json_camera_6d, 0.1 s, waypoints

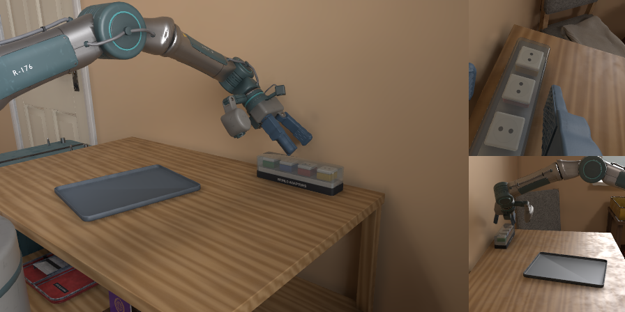R 142 -20 1013, 56 78 -27, -66 23 -72, 70. Base. Camera 1152, -2 -96 -28
{"arm": {"position": [0.142, -0.020, 1.013], "rotation": [0.497, -0.583, -0.643, -0.660, 0.227, -0.716], "gripper": 0.070}, "base": [0.000, 0.000, 0.000]}

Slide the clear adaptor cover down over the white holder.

{"arm": {"position": [0.108, -0.066, 0.988], "rotation": [0.497, -0.583, -0.643, -0.663, 0.223, -0.715], "gripper": 0.070}, "base": [0.001, 0.000, 0.000]}
